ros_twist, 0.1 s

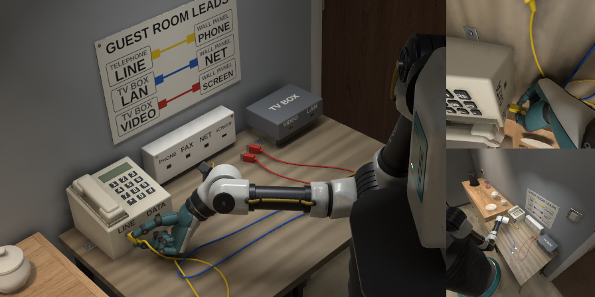R 570 -297 54, 98 21 -2, -3 5 -100, 3, tips 11 35 123, 16 62 126, 6 45 62, -10 43 56, -22 41 51. Base. Camera 289 830 1070, 6 -82 -57, -100 -3 -7

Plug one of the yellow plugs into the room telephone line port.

twist: {linear: {x: -0.023, y: 0.031, z: 0.001}, angular: {x: -0.10, y: 0.05, z: 0.00}}
gripper: {position: 0.006}
thumb: {thumb_x: 0.000, thumb_y: 0.000, thumb_z: 0.000}
index: {index_x: 0.000, index_y: 0.000, index_z: 0.000}
middle: {middle_x: 0.000, middle_y: 0.000, middle_z: 0.000}
ring: {ring_x: 0.000, ring_y: 0.000, ring_z: 0.000}
little: {little_x: 0.000, little_y: 0.000, little_z: 0.000}
cmd_vel: {linear: {x: 0.000, y: 0.000}, angular: {z: 0.00}}
